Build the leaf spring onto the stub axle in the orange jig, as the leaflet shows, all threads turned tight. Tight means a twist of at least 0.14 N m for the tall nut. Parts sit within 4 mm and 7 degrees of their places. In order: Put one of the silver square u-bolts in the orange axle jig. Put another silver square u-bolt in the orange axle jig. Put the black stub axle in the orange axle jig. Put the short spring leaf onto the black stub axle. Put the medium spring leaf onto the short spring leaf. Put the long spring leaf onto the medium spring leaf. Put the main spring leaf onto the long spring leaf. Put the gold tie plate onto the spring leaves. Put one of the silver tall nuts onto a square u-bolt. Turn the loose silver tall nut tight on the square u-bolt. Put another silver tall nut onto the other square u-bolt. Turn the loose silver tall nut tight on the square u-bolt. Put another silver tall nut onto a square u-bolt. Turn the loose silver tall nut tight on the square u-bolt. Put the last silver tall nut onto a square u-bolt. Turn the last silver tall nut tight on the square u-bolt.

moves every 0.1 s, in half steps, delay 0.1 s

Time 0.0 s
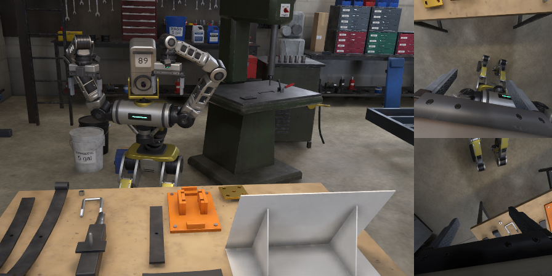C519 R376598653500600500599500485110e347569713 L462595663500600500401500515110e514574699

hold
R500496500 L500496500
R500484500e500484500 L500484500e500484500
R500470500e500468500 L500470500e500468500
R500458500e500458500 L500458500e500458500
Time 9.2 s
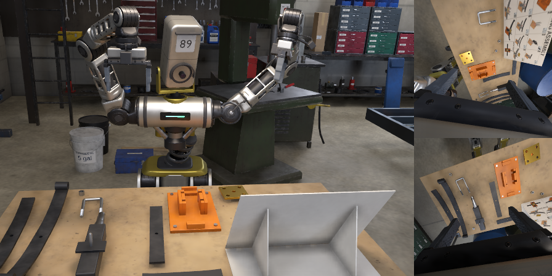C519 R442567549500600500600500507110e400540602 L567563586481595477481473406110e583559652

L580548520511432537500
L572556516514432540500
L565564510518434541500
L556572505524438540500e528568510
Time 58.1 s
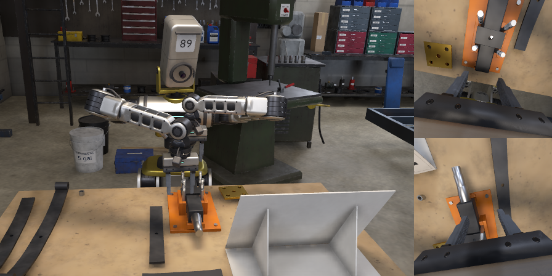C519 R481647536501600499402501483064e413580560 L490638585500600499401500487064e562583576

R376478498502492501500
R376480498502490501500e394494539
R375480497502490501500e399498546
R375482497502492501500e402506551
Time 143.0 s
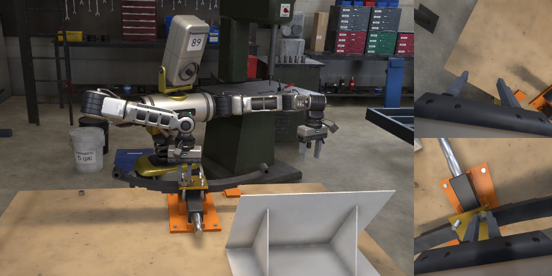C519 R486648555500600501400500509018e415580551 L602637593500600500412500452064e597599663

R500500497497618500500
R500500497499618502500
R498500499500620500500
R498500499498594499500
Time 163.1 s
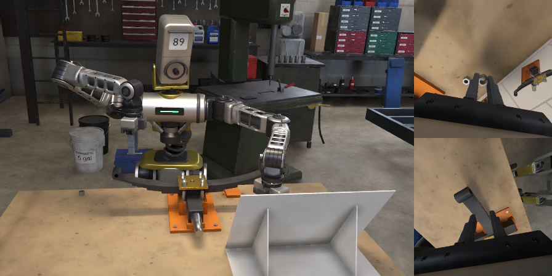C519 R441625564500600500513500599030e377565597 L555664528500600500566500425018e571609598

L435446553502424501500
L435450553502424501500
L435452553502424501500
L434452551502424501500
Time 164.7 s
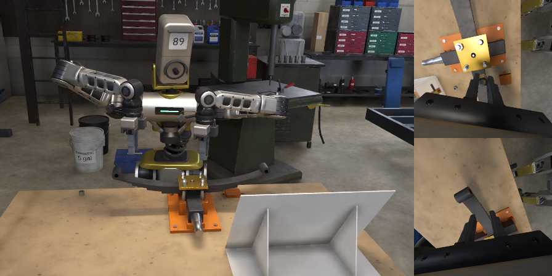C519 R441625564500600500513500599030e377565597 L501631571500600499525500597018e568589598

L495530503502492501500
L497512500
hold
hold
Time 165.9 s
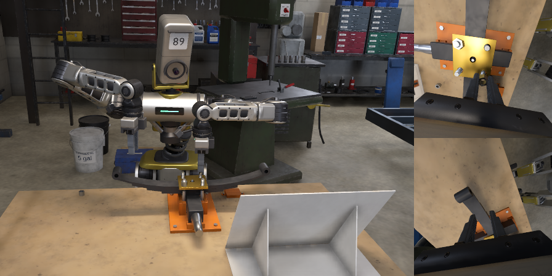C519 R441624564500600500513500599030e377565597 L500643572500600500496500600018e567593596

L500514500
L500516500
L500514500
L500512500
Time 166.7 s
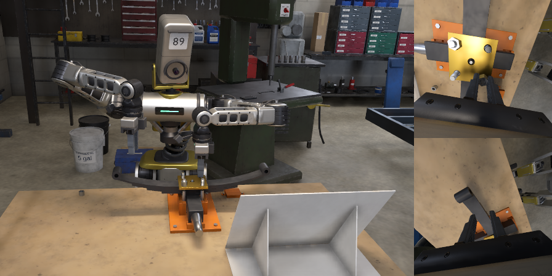C519 R441624564500600500513500599030e377565597 L500648572500600500495500600018e568595596

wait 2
L501502498500550500500
L501502498500600500500e500502500
L501502498500620500500
L500502500498622499500
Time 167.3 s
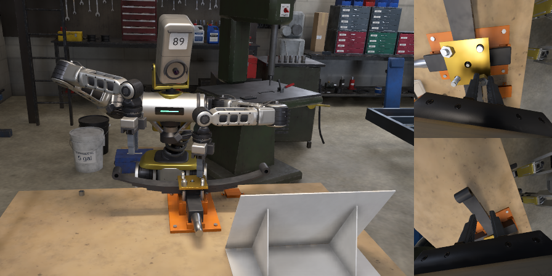C519 R441625564500600500513500599030e377565597 L500648572500600501530500596018e568596596

L500502500498622499500
L501502498498624499500
L500502497500624500500
L500502497500622500500e497504497
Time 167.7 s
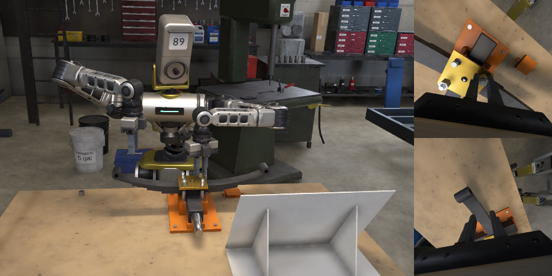C519 R441624564500600500513500599030e377565597 L500648572500600500593500537018e568598596

L500502497497622500500
L498502499497624500500
L498502499497624500500
L500502497500622500500
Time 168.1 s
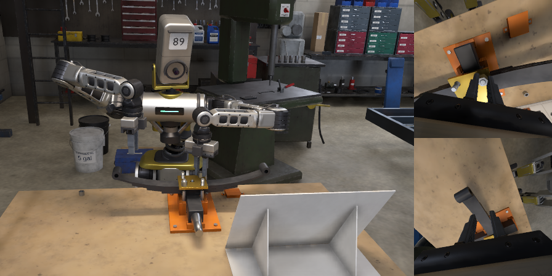C519 R441624564500600500513500599030e377565597 L500648572500600501587500451018e568600596

L500502497500622500500e498504499
L498502499499624502500
L498502499499624502500
L498502499500622500500
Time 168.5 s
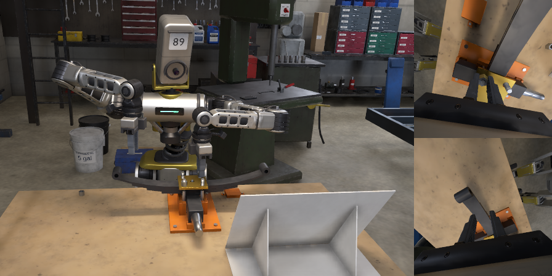C519 R441625564500600500513500599030e377565597 L500648572500600500516500401018e568601595

L498502499500622500500
L500502500500622500500e500502500
L500502500500622500500
L500502500500622500500
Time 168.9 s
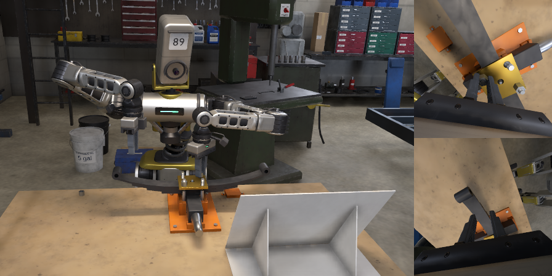C519 R441624564500600500513500599030e377565597 L500648572500600500433500426018e567603595

L500502500500622500500
L500502500500622500500
L500502500500622500500
L500502500501622498500e497504497
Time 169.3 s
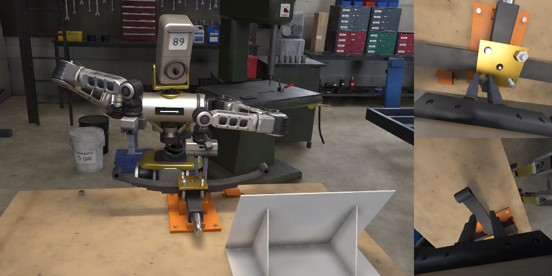C519 R441625564500600500513500599030e377565597 L500648572500600500400500505018e567604595

L500502500501622498500
L500502500500614500500
L501502498500574500500
hold
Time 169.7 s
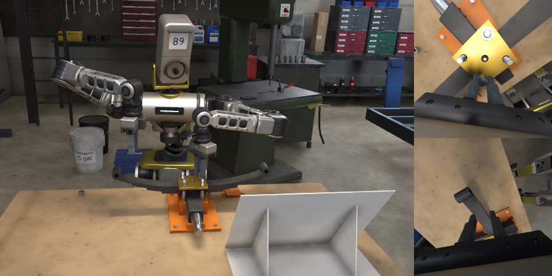C519 R441625564500600500513500599030e377565597 L500648572500600500440500580018e567606595

hold
hold
L501502498498500499511
hold
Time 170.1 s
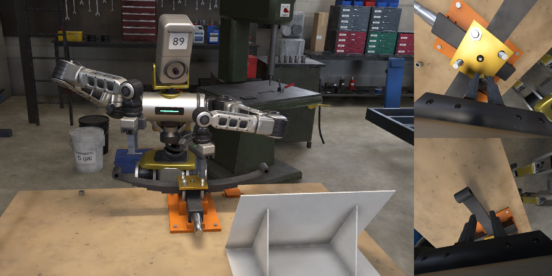C519 R441625564500600500513500599030e377565597 L500648572500600500450500587018e567606595

L500500500
hold
L500498500500474500500
L500500500500428500500e502492501
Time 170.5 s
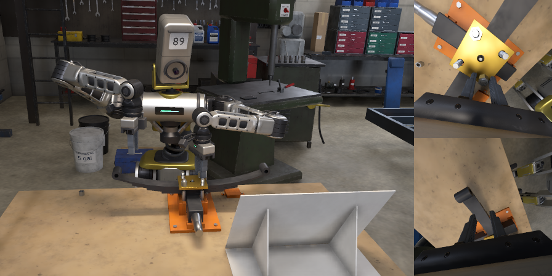C519 R441624564500600500513500599030e377565597 L500648572500600500450500587029e567606595

L500500500500394500500
L500500500500382500500
L500498500500380500500
L500500500500380500500e502492501
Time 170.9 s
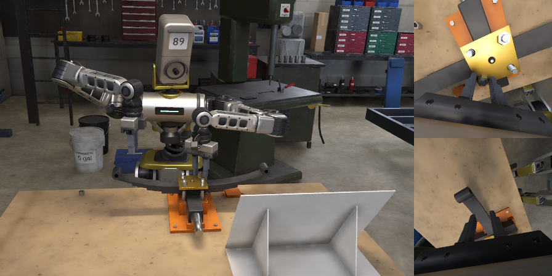C519 R441625564500600500513500599030e377565597 L500648572500600500407500538029e567605595

L500500500500380500500
L500500500500380500500
L500500500500382500500
L500500500499382502500e505492504
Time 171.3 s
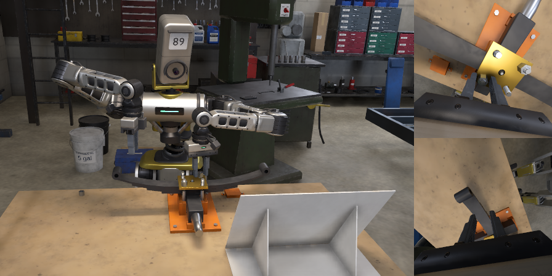C519 R441624564500600500513500599030e377565597 L500648572501600500412501453029e567604595

L500498500499380502500
L500498500500380500500
L500500500500382500500
L500500500500382500500e503490503
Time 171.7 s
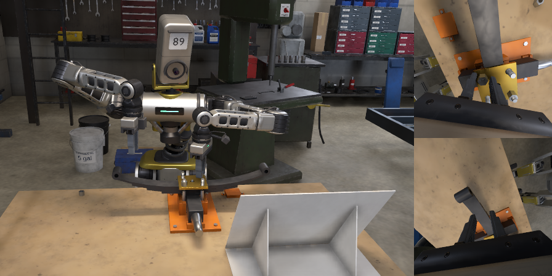C519 R441624564500600500513500599030e377565597 L500648572500600500479500402029e567602595

L500500500500380500500
L500500500500380500500
L500500500500382500500
L500498500500382500500e499486502
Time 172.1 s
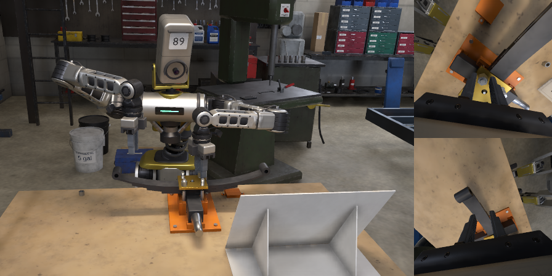C519 R441624564500600500513500599030e377565597 L500648572500600500562500421029e568601595

L500498500500380500500
L500500500500380500500
L500500500500380500500
L500500500500382500500
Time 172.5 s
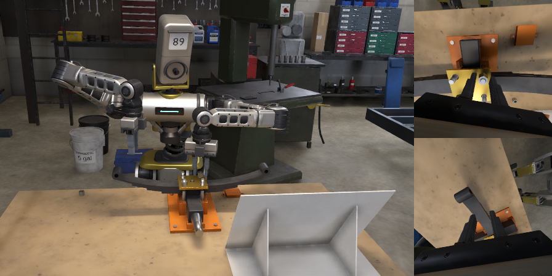C519 R441625564500600500513500599030e377565597 L500648572500600500600500497029e568599596

L500500500500382500500
L502500501500380500500e500488503
L500498500500406500471
L499498502500454500500
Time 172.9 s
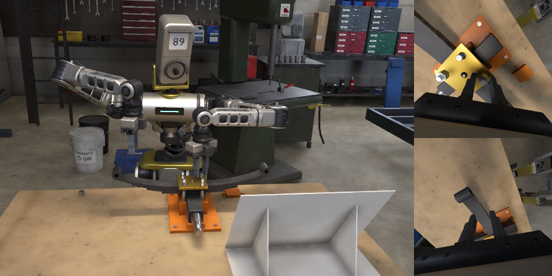C519 R441625564500600500513500599030e377565597 L500648572500600500567500574029e568597596

L500500500501488498500
hold
L500500500500526500500
L500500500500574500500
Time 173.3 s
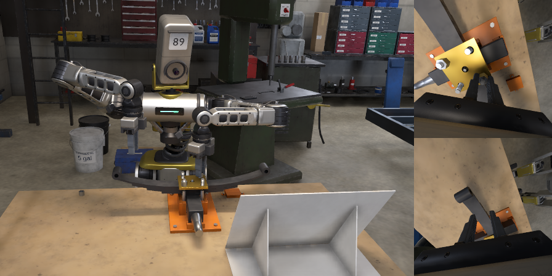C519 R441624564500600500513500599030e377565597 L500648572500600500550500587018e568596596

L500500500500608500500
L500502500500618500500e498504499
L500502500500620500500
L500502500500620500500
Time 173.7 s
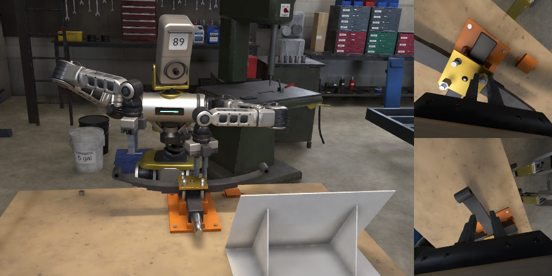C519 R441624564500600500513500599030e377565597 L500648572500600500593500537018e568598596

L500500500501620498500
L500500500501620498500
L500502500500620500500
L502502501500620500500e500502500
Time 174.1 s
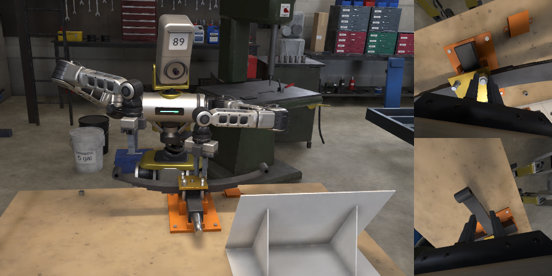C519 R441625564500600500513500599030e377565597 L500648572500600500588500452018e567600595

L500502500500622500500
L500500500498622499500
L501500498498620499500
L501500498500620500500
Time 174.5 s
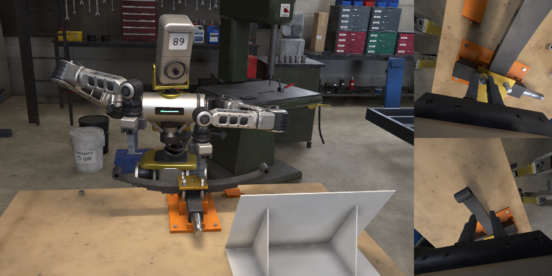C519 R441624564500600500513500599030e377565597 L500648572500600500518500402018e568601595

L501500498500620500500
L501500498498620499500
L501500498498620499500e498502499
L500500497498620499500
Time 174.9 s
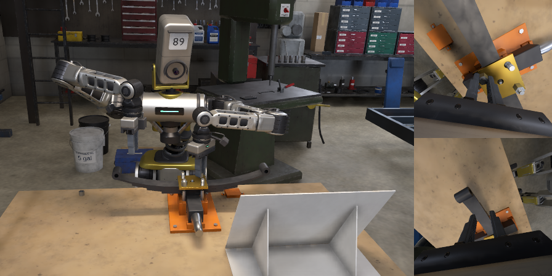C519 R441625564500600500513500599030e377565597 L500648572500600501436500423018e567603595

L500500497500620500500
L500500497500620500500
L500500497497620500500e500504500
L500500500497622500500
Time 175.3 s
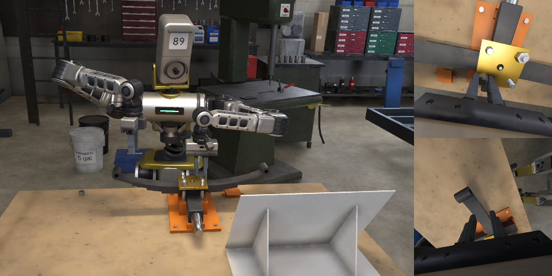C519 R441625564500600500513500599030e377565597 L500648572500600501400500501018e567605595

L498500499497622500500
L498500499500620500500
L498500499500594500500e500496500
L498500499500548500500
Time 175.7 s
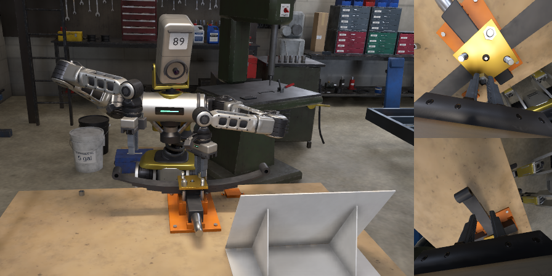C519 R441624564500600500513500599030e377565597 L500648572500600501437500578018e567606595

hold
hold
hold
L500502500497500500511
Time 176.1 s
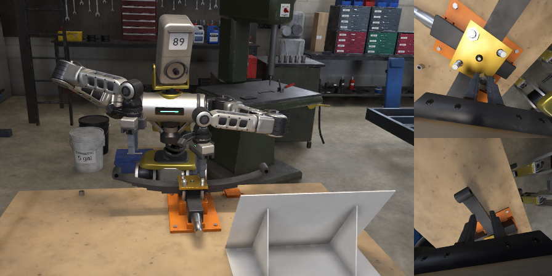C519 R441624564500600500513500599030e377565597 L500648572500600501455499589018e567605595

hold
hold
hold
L500500500500474500500
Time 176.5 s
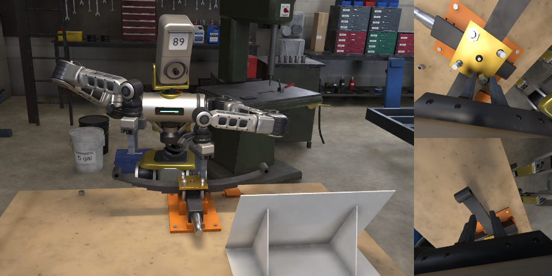C519 R441624564500600500513500599030e377565597 L500648572500600500455500589029e567605595

L500500500500426500500
L500500500500394500500
L500500500500382500500
L500498500500380500500
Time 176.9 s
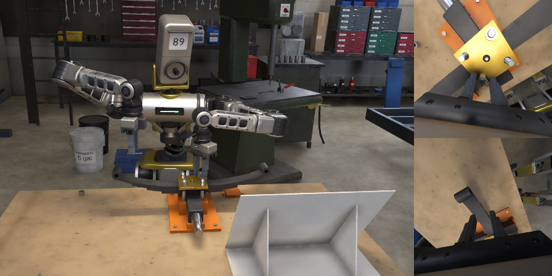C519 R441625564500600500513500599030e377565597 L500648572500600500421500561029e567605595

L500498500500380500500
L500500500500382500500e502492501
L500502500500382500500
L500500500500380500500
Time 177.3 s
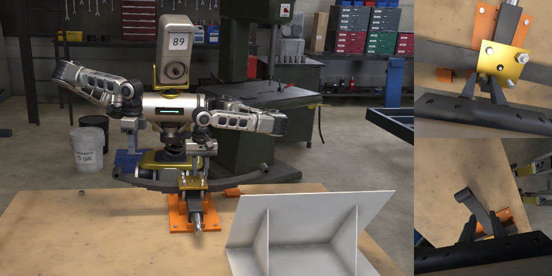C519 R441624564500600500513500599030e377565597 L500648572501600500402501478029e567604595

L500500500499380502500
L500500500499382502500e505492504
L501500498500382500500
L501500498500380500500
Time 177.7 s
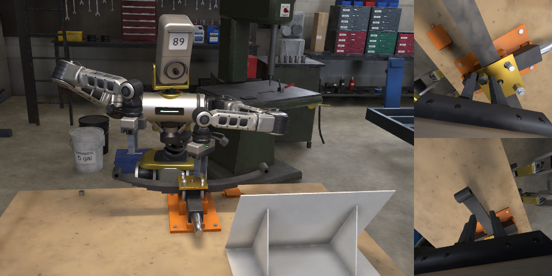C519 R441624564500600500513500599030e377565597 L500648572500600500454500411029e567603595

L500500500500380500500
L500500500500382500500e499486502
L500500500500382500500
L500500500500380500500
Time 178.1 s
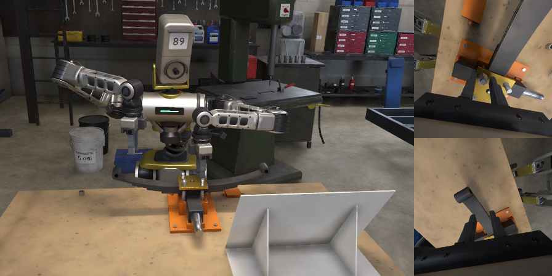C519 R441625564500600500513500599030e377565597 L500648572500600500538500408029e568601595

L500500500500380500500
L500500500500380500500
L500500500500382500500
L500500500500382500500
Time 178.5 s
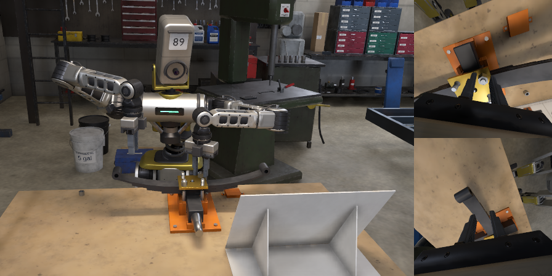C519 R441624564500600500513500599030e377565597 L500648572500600500596500470029e568600596

L500500500500380500500e499486502
L500500500500380500500
L500500500501382498500
L499500502500408500471
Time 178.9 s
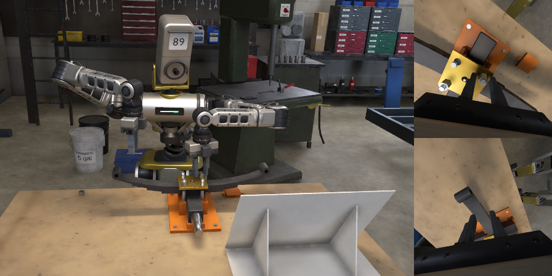C519 R441624564500600500513500599030e377565597 L500648572500600500584500554029e568597596

L500500500500452500500
hold
L500500500
L500500500500528500500
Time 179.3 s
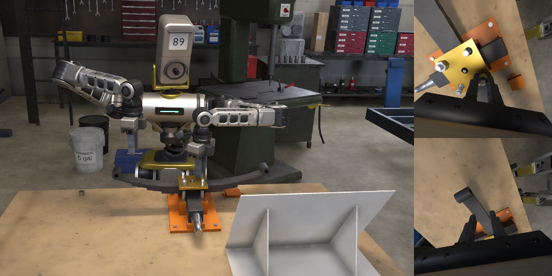C519 R441625564500600500513500599030e377565597 L500648572500600500554500584018e568597596

L500500500500574500500
L500500500500606500500
L500500500500616500500e498502499
L500500500498618499500
